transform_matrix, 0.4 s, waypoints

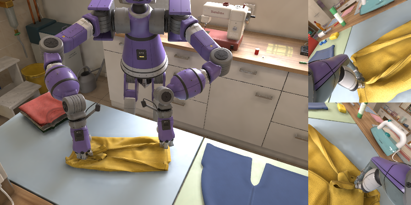R 597 -169 44, -24 0 -97, 95 21 -24, 0, tips 15 43 124, 22 49 125, 2 49 126, -13 47 121. L 519 126 29, -21 0 -98, -96 -17 20, 0, tips 15 -38 125, 21 -51 126, 7 -50 126, -13 -47 122. Base. Camera 1294 127 850, -79 -4 -61, -5 100 0
right matrix: -0.201 0.949 -0.242 0.597 0.978 0.206 -0.003 -0.169 0.047 -0.237 -0.970 0.044; gripper: 0.000; thumb: 0.015 0.043 0.124; index: 0.022 0.049 0.125; middle: 0.002 0.049 0.126; ring: -0.013 0.047 0.121
left matrix: 0.170 -0.964 -0.207 0.519 -0.985 -0.173 -0.003 0.126 -0.033 0.204 -0.978 0.029; gripper: 0.000; thumb: 0.015 -0.038 0.125; index: 0.021 -0.051 0.126; middle: 0.007 -0.050 0.126; ring: -0.013 -0.047 0.122
base: 0.000 0.000 0.000

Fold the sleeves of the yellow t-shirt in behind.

right matrix: -0.202 0.955 -0.218 0.605 0.979 0.206 -0.003 -0.169 0.043 -0.214 -0.976 0.042; thumb: 0.021 0.079 0.104; index: 0.018 0.025 0.113; middle: 0.006 0.037 0.119; ring: -0.013 0.048 0.122
left matrix: 0.169 -0.969 -0.182 0.538 -0.985 -0.172 -0.001 0.128 -0.030 0.180 -0.983 0.027; thumb: 0.021 -0.078 0.103; index: 0.018 -0.026 0.113; middle: 0.005 -0.037 0.118
